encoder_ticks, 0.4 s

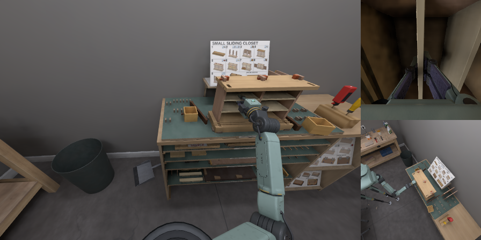R joints 79 53 -47 98 -116 40 78, 842 -372 201, 100 -1 1, 1 0 -100, 8. Torso joints 617. Base. Camera 243 -5 510, 80 -4 -60, -6 -100 0
2941,2656,1515,3168,732,2498,2939,8,617,0,0,2048

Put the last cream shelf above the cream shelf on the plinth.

2941,2657,1515,3167,732,2498,2940,27,617,0,0,2048
